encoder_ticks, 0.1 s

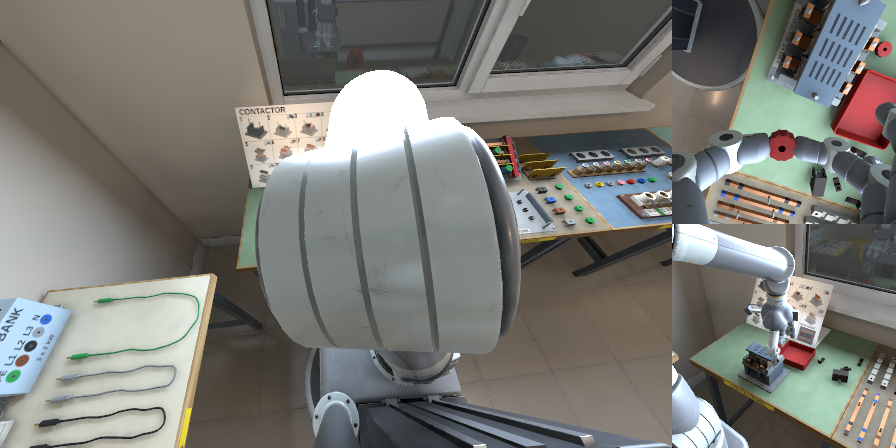R joints -103 20 -109 122 -1 78 -61, 433 36 194, 0 0 -100, 92 39 0, 18, tips 0 -24 158, 30 94 176, 0 18 159, -30 95 176. Torso joints 645. Base. Head -3 56. Camera 11 152 702, 56 -3 -83, -6 -100 0
880,2276,812,3439,2032,2935,1356,18,0,-24,158,30,94,176,0,18,159,-30,95,176,645,0,0,2048,2009,2683

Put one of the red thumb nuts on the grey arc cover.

914,2250,886,3432,2032,2905,1204,3,0,-18,154,30,94,176,0,7,154,-30,95,176,645,0,0,2048,2009,2683
